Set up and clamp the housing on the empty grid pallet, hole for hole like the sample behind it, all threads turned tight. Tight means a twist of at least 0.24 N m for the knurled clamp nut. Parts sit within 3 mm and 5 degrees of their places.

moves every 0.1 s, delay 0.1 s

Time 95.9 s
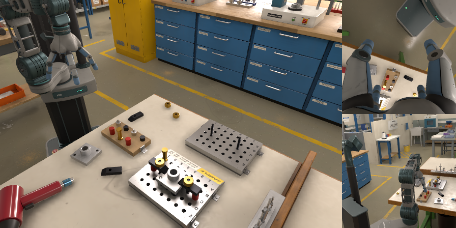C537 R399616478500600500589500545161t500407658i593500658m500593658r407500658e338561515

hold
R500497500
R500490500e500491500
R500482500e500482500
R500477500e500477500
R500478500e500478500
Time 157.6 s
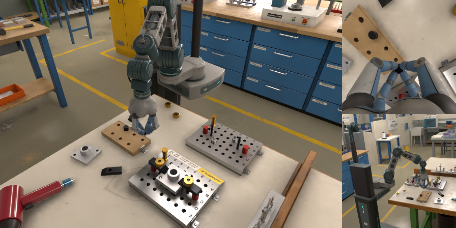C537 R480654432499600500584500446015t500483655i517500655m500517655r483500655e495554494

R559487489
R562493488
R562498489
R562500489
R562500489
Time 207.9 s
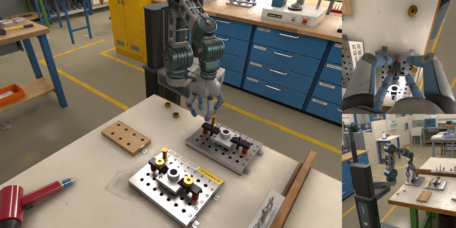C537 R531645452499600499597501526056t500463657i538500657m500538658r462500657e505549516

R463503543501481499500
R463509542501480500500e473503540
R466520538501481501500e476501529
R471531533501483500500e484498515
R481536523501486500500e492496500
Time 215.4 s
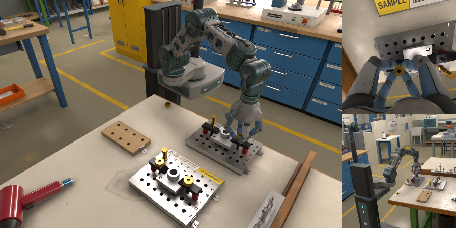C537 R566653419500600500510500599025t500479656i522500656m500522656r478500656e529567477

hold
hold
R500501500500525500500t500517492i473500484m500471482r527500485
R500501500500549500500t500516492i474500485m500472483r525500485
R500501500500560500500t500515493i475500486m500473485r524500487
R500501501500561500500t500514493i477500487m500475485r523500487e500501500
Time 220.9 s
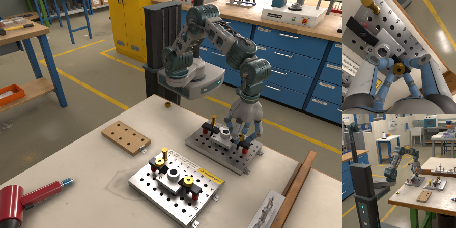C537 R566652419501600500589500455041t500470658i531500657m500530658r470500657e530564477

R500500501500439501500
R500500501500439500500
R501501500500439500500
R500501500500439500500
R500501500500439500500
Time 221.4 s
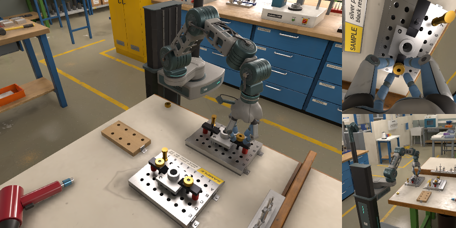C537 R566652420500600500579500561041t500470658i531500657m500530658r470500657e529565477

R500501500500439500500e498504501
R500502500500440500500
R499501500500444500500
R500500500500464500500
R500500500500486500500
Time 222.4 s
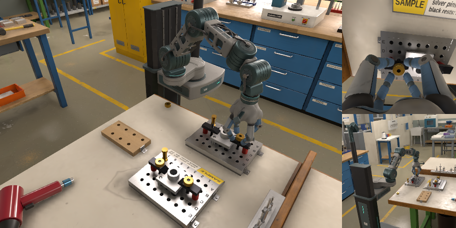C537 R566653419500600500481500598040t500471658i530500657m500529658r470500657e529566477

R500500500499511500500t500505500i495500500m500496500r505500500
R501500501500518500500t500503499i497500499m500496498r503500499
R500500500500526500500t500508496i487500495m500486494r512500495
R500500500500540500500t500514493i480500490m500478489r520500490e499502501
R500499500500553500500t500513494i482500491m500480490r518500491
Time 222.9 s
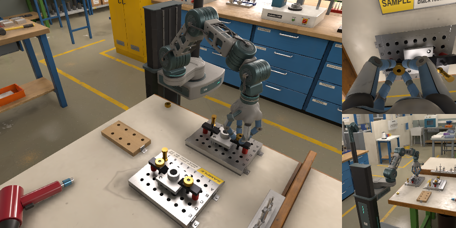C537 R566653420500600499516500599027t500477657i523500657m500522657r477500657e529566478

R500499500500559499500m500482491r516500492
R500499500501560499500t500511494i484500492
R500499500501560500500
R500499500501560500500t500511495i485500492
R500499501500561500500t500512494i483500491m500481490r517500491
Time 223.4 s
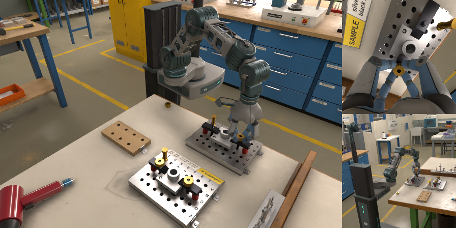C537 R567653419500600500595500533026t500477656i522500656m500522657r478500656e529565477

R500499501500561500500t500514494i480500490m500479489r519500490e500500501
R500499501500561500500m500478488r520500489
R500499501500560500500i480500489
R500499501501560500500
R500499501501560500500
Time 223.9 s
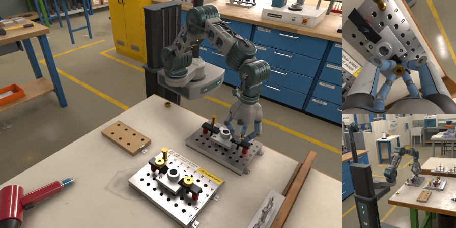C537 R566653419500600499571499430025t500478656i522500656m500522657r478500656e530564477

R500499501500561500500t500513494i481500490m500479489r519500490e500500500
R500499501500561500500
R500499501500560499500
R500499501500560499500
R500499501500560499500
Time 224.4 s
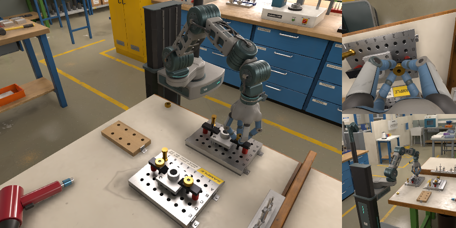C537 R566653419500600500469500405025t500478656i522500656m500522657r478500656e531563478

R500499501501561500500
R500499500501561500500
R500499500500560500500t500512494i482500491r518500491e501498501
R500499501500560500500
R500499500500561500500
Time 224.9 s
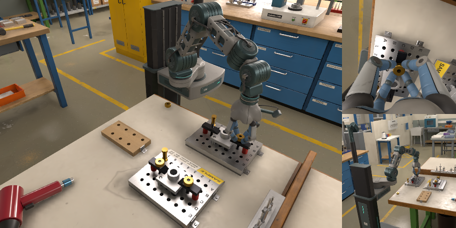C537 R566653420500600500401500486025t500478657i522500656m500522657r478500656e532561477

R500499500500561500500
R500499500500556500500t500513494i481499490r519499490e500499501
R500499500500536500500
hold
Rt500511495i484499492m500482491r516499492
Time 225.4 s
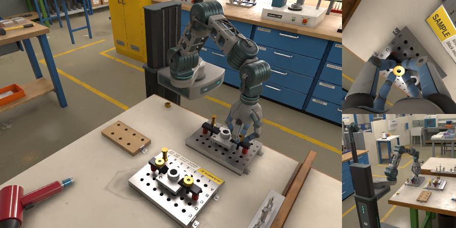C537 R566653420500600500426500567025t500478656i522500656m500522657r478500656e533561477

Rt500508497i487499494m500485493r512499494
Ri487499494r512499494
Rt500509496i487499494r513499494
R500498500i487499494r513499494
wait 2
R500498500499498500500t500504498i494500497m500493496r506500497
R500498500499494500500t500499500i500500499m500499500r500500501
R500497500500485500500t500498500i502500500m500502500r498500500
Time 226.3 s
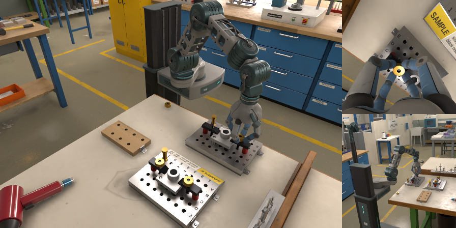C537 R566653420500600500424500565027t500477657i523500656m500522657r477500656e533561478

R500496500500474500500t500496500i504500500m500504500r496500500
R500497500500459500500t500495500i506500500m500507499r494500499
R500498500500446500500t500495500m500507499r494500500
R500500500500440500500i503500500m500504500
R500500500500439500500i502500501r498500501e496505499
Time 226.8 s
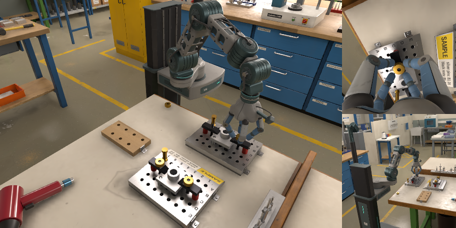C537 R566652419500600500400500502040t500471657i529500657m500530657r471500657e532561478

R500500500500439500500
R499500500500439500500
R500500500500439500500
R500500500500439500500
R500500501500439500500
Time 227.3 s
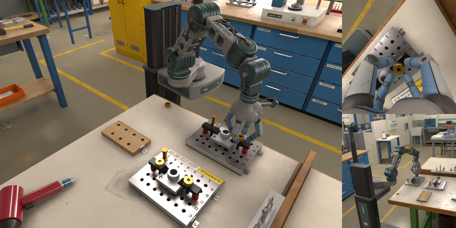C537 R566652419501600500455500411042t500470657i531500657m500530657r469500657e531562478

R500500501499439500500e497504500
R501500500499439500500
R500500500500440500500
R501500500500440501500
R500500500499439501500
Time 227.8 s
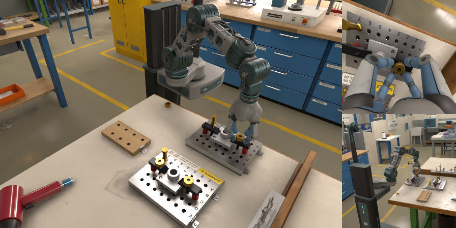C537 R566652420501600500552500414042t500470657i531500657m500530657r469500657e530564478

R499499500499439500500e497504500
R499500500500439500500
R500500500500439500500
R501500500500439500500
R500500500499439500500
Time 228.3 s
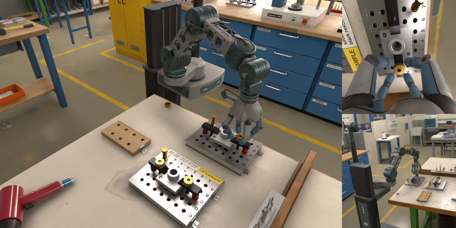C537 R566652419501600500598499520042t500470657i531500657m500530657r469500657e529565478

R500501500499440500500
R500501500499440501500e500505500
R501501500500439501500
R500501500500439500500
R500501500500443500500
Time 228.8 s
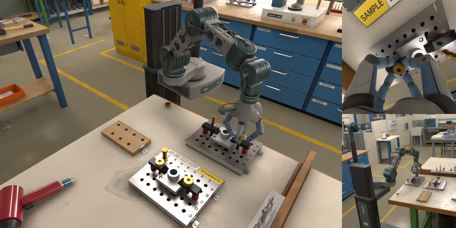C537 R566652419500600500524500597042t500470657i531500657m500530657r469500657e529566477

R500501500499464500500
R500500501500486500500
R500500500500498500500
hold
R500500500t500504500i495500500m500496500r505500500
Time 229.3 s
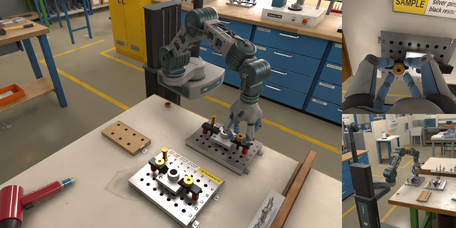C537 R566653419500600500481500598042t500470657i531500657m500530657r469500657e529566477

R500500500500502500500
R500500500500504500500i495500500m500496500r505500500
R500500500500507500500t500504500i495500500m500496500r505500500
R500500500500511500500i496500500m500496500r504500500
R500499500500517500500t500504500m500496500
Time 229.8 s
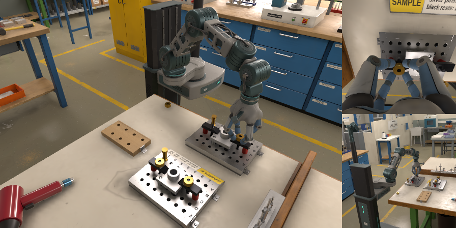C537 R566653419500600500491500600031t500475657i525500658m500525657r475500658e529566477

R500500500500525500500t500503498i492500496m500493497r508500496e499503500
R500500500500540500500t500510495i481500490m500482491r519500490
R500500500500553500500t500514492i474500485m500476486r525500486
R500500500500559500500i476500487m500477488
R500499500500560500500t500514493i474500485m500476486r526500485
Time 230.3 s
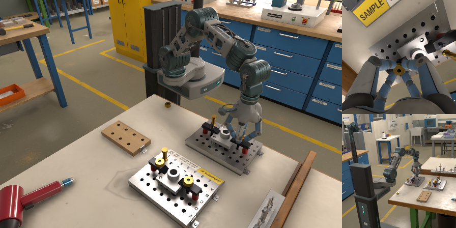C537 R566653419500600500564500577025t500478655i522500656m500522656r478500656e529566477

R500499500500561500500t500516492i472500483m500473484r528500483
R500499500500561500500i471500483r529500483e500500500
R500499500500560500500m500472484
R500499500500560500500
R500499500500561500500
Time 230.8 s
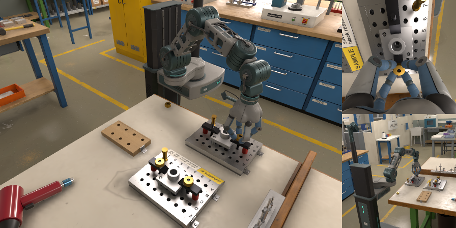C537 R566653419500600500597500477025t500478655i522500656m500522656r478500656e530565477

R500499500500561499500
R500499500500560499500
R500499500500560500500e500500501
R500499500500560500500
R500499500500561499500
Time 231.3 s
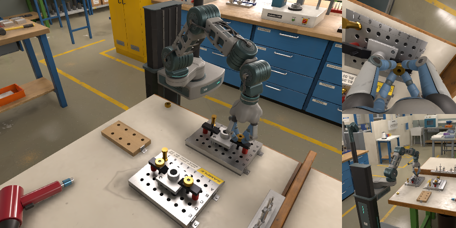C537 R566653419500600500523500403025t500478655i522500656m500522656r478500656e530564477

R500499499500561499500
R500499500500560500500
R500499500500560500500
R500500500500560500500e500500500
R500500500500561500500
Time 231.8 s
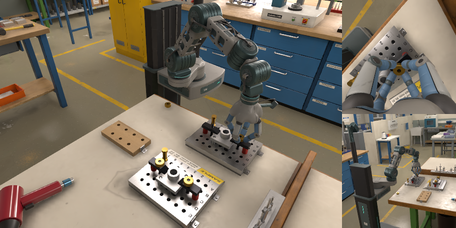C537 R566653419500600500423500436025t500478655i522500656m500522656r478500656e531562477

R500499500500561499500
R500500500500560499500
R500500500500560500500
R500500500500561500500
R500500500500557500500e500500501
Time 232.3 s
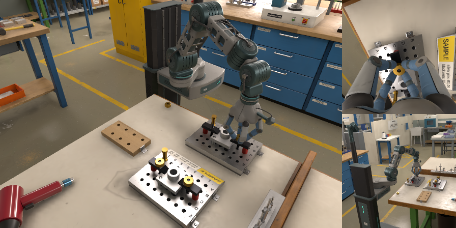C537 R566653419500600500409500541025t500478655i522500656m500522656r478500656e533561477

R500500500500536500500
hold
hold
hold
hold
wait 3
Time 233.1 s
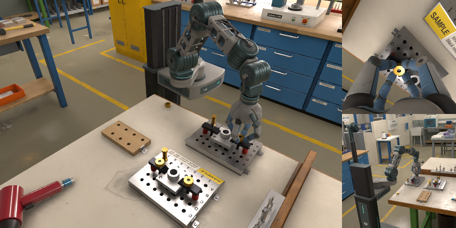C537 R566653419500600500426500567025t500478655i522500656m500522656r478500656e533561477

R500500500500498500500t500508497i485500493m500485493r515500493
R500500500500494500500t500501500i499500500m500501500r499500500
R500500500500485500500t500498500i502500500m500502500r498500500
R500499500500474500500t500496500i504500500m500504500r496500500
R500498500500458500500
R500498500500446500500
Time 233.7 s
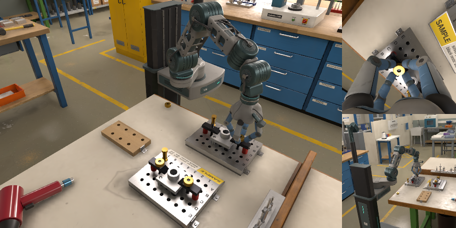C537 R566653419500600500409500542032t500475656i525500657m500525656r475500657e532561477

R500499500500440500500t500499500i503500500m500502500r497500500
R500500500500439500500t500498500i503500500m500503500r497500500
R500500500500439500500t500497501i503500500m500503500r497500500e496504500
R500500500500439500500m500503501r498500501
R500500500500439500500t500498502i502500501r498500501
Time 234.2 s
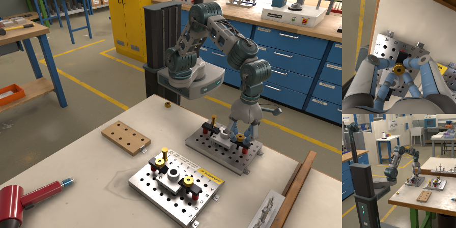C537 R567653419500600500421500439039t500472656i529500657m500529656r471500657e531563477

R500500500500439500500t500498501
R500500500500440500500
R500500500500440500500
R501500500500439500500e497505500
R500500500500439500500
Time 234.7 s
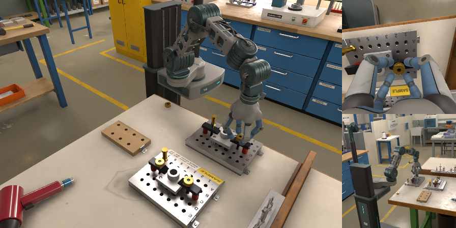C537 R567653419500600500520500402042t500469658i531500658m500530657r470500658e530564477

R499499500500439500500
R500500500500439500500
R501500500500439500500
R500500500499439500500
R500500500499439500500e498503501
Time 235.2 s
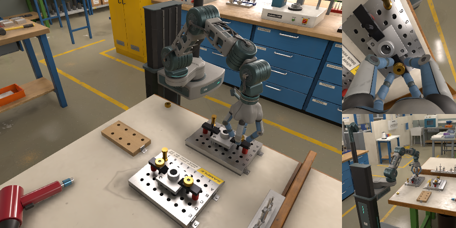C537 R566653419501600500597500476042t500469658i531500658m500530657r470500658e530564477

R500500500500439501500
R500500500500440501500
R501501500500440500500
R500501500500439500500e498503501
R499501500499439500500
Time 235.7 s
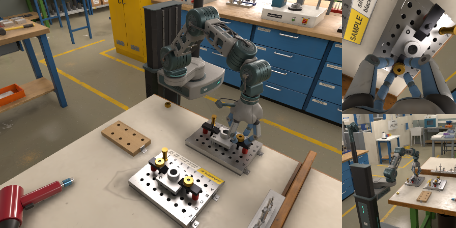C537 R567653419500600500564500577042t500469658i531500658m500530657r470500658e529566477

R500501500499439500500
R501501500500443500500
R500501500500464500500
R500500500500487500500
hold
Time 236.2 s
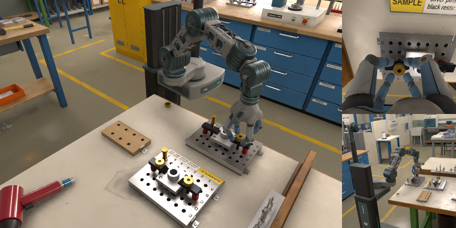C537 R566653419500600500482500598042t500469658i531500658m500530657r470500658e529566477

hold
R500500500500502500500t500505500i494500500m500495500r505500500
R499500500500504500500
R500500500500507500500t500505500i494500500m500495500r505500500e499503500
R500500500500510500500t500505500i495500500m500495500r505500500
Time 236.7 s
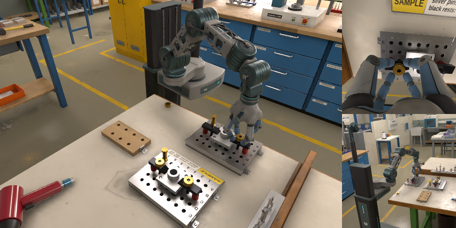C537 R566653419500600500485500599034t500473658i526500658m500527657r473500658e529567477

R500500500500517500500t500503499i495500498m500496499r504500498
R500500500500526500500t500508496i486500493m500487494r513500494
R500500500500540500500t500510495i483500491m500484492r517500492
R500500500500553500500t500510495i482500491m500483491r517500492
R500499500500559500500t500512494i478500489m500479489r521500489e500500500
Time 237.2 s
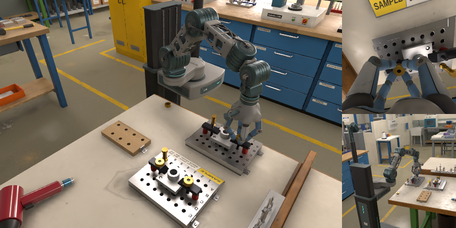C537 R566654419500600500535500594026t500478656i522500657m500523656r477500656e529566477

R500499500500560500500t500513493i477500487m500478488r522500488
R500499500500560500500t500514493i476500486m500477487r523500487
R500499500500560500500i475500486m500476487r524500487
R500499500500561500500t500514493
R500499500500561500500i474500485m500475486r525500486e500500500
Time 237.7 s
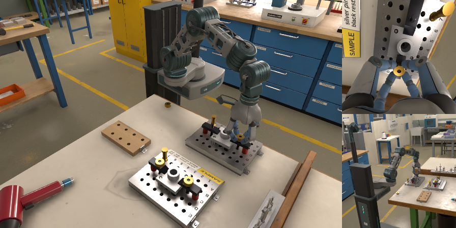C537 R566654419500600500599500511025t500478656i522500656m500522656r478500656e530565477

R500499500500560500500t500515493
R500499500500560500500
R500499500500561500500
R500499500500561500500
R500499500500560499500
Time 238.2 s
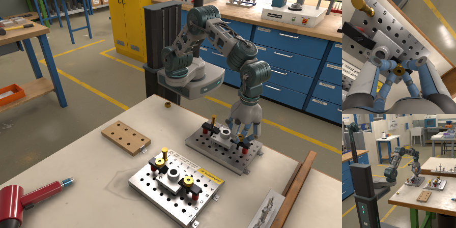C537 R566654420499600500553500415025t500478656i522500656m500522656r478500656e531564477

R500499499500560500500e499500500
R500499499500560500500t500514493i475500486
R500499500500560500500
R500499500499561500500
R500499500499561500500
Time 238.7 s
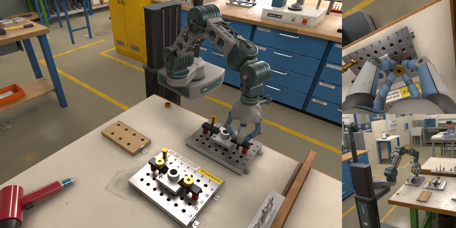C537 R566654420500600500449500414025t500478656i522500656m500522656r478500656e531563477

R500499500500560500500
R500499500500560499500e499500500
R500499500500560500500
R500499500499560500500
R500499500500561500500
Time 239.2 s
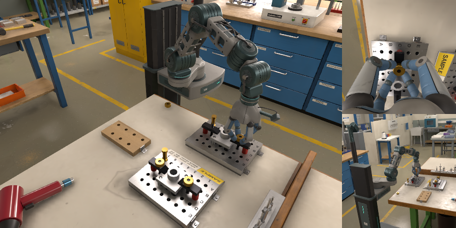C537 R567654419500600500400500508025t500478656i522500656m500522656r478500656e532562477

R499499500500557500500
R500499500500536500500
hold
hold
R500499500500500500500
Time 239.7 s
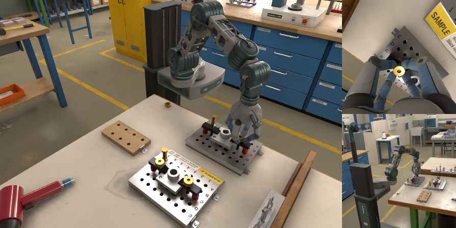C537 R566654419500600500426500567025t500478656i522500656m500522656r478500656e533561477

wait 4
R500498500
hold
hold
R500498500500498500500t500507497i487500494m500487494r513500494
R500497500500494500500t500499500i501500500m500499500r501500500
R500497500500485500500t500498500i502500500m500502500r498500500
R500496500500473500500t500496500i504500500m500504500r496500500e496502501
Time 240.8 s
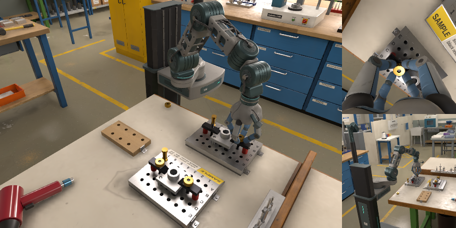C537 R567653419500600500419500559029t500477656i524500657m500524657r476500657e533561477

R499497500500458500500m500503499e495503501
R499498500500446500500m500502499r497500499
R500500500500441500500t500498500i503500500r498500500
R500500501500439500500t500497500i503500500m500502500r497500500
R500500501500439500500t500497501i503500500m500502501r497500501
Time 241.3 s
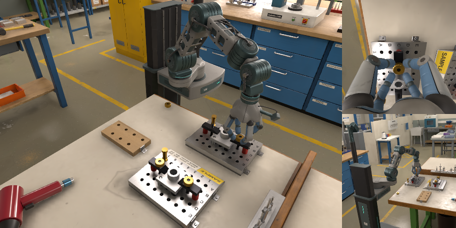C537 R566652419500600500405500468036t500473656i528500657m500528656r472500656e532562477

R500500500500439500500m500502501e496505500
R500500500500439500500t500498501m500502501
R499500500500439500500
R500500500500439500500
R500500500500439501500
